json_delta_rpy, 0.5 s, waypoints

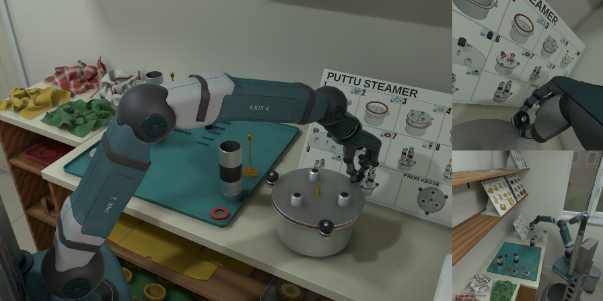R 700 -27 131, 0 0 -100, 100 -6 0, 8, tips 5 30 124, 21 62 125, 7 44 69. Base. Camera 60 -690 781, 35 75 -56, 90 -43 -2

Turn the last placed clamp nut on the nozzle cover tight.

{"arm": {"position": {"x": -0.6, "y": -1.0, "z": 0.9}, "rotation": {"roll": 0.0, "pitch": 0.0, "yaw": -0.1}, "grip": 0.17, "thumb": {"thumb_x": 10.3, "thumb_y": -7.0, "thumb_z": 0.1}, "index": {"index_x": -6.2, "index_y": 7.4, "index_z": 0.0}, "middle": {"middle_x": 0.0, "middle_y": 0.0, "middle_z": -0.8}}, "base": {"forward": -0.1, "left": 0.0, "turn_left": 0.0}}
